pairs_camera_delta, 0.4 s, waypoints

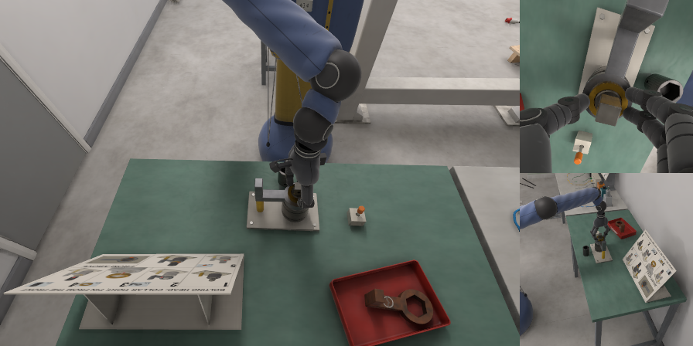R 109 51 742, 1 56 83, -17 -81 56, 48, tips 0 -35 176, 15 36 177, -15 35 178. Base. Camera 1634, -2 -56 -83

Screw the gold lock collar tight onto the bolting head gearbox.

position x=-1 y=+0 z=+1 rotation rx=+0.6 ry=+15.9 rz=+23.2 grip=-18 thumb thumb_x=+0 thumb_y=+30 thumb_z=-11 index index_x=+0 index_y=-24 index_z=-7 middle middle_x=+0 middle_y=-26 middle_z=-7 | base forward=+0 left=+0 turn_left=-0.1
